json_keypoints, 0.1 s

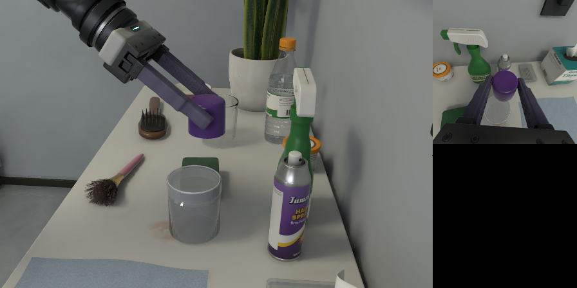R 366 -245 199, 44 -67 -60, -83 -55 0, 46. Camera 61 -607 388, 59 67 -45, 75 -66 1
{"arm": {"points": [312.6, -165.1, 270.3, 393.3, -226.9, 198.4, 338.2, -263.6, 198.6]}}

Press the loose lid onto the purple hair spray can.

{"arm": {"points": [315.1, -168.0, 270.3, 393.6, -231.3, 198.5, 343.2, -264.9, 198.6]}}
